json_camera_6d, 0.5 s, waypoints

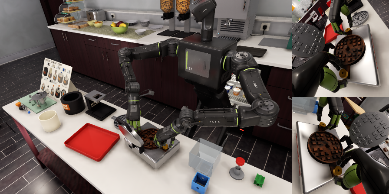R -44 169 1095, 8 84 54, -4 55 -84, 31, tips 14 24 124, 24 70 125, 7 70 125, -10 41 62, -21 39 58. L 98 240 963, 10 84 53, 96 6 -27, 32, tips 15 -23 124, 23 -70 126, 6 -71 126, -10 -41 66, -22 -39 58. Base. Camera 1626, -8 -83 -54
{"right": {"position": [-0.044, 0.169, 1.095], "rotation": [0.996, -0.048, -0.080, -0.041, 0.546, -0.837], "gripper": 0.031, "thumb": [0.014, 0.024, 0.124], "index": [0.024, 0.070, 0.125], "middle": [0.007, 0.070, 0.125], "ring": [-0.010, 0.041, 0.062], "little": [-0.021, 0.039, 0.058]}, "left": {"position": [0.098, 0.240, 0.963], "rotation": [0.255, -0.541, 0.802, 0.962, 0.058, -0.267], "gripper": 0.032, "thumb": [0.015, -0.023, 0.124], "index": [0.023, -0.070, 0.126], "middle": [0.006, -0.071, 0.126], "ring": [-0.010, -0.041, 0.066], "little": [-0.022, -0.039, 0.058]}, "base": [0.000, 0.000, 0.000]}

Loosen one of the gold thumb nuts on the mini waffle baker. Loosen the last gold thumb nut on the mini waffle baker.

{"right": {"position": [-0.043, 0.171, 1.096], "rotation": [0.613, 0.383, -0.691, -0.785, 0.391, -0.480], "gripper": 0.031, "thumb": [0.015, 0.024, 0.124], "index": [0.024, 0.070, 0.125], "middle": [0.007, 0.070, 0.125], "ring": [-0.010, 0.041, 0.066], "little": [-0.021, 0.040, 0.059]}, "left": {"position": [0.097, 0.240, 0.962], "rotation": [0.896, -0.309, 0.320, 0.433, 0.449, -0.781], "gripper": 0.032, "thumb": [0.015, -0.023, 0.124], "index": [0.023, -0.070, 0.126], "middle": [0.006, -0.071, 0.126], "ring": [-0.010, -0.040, 0.066], "little": [-0.022, -0.039, 0.060]}, "base": [0.000, 0.000, 0.000]}
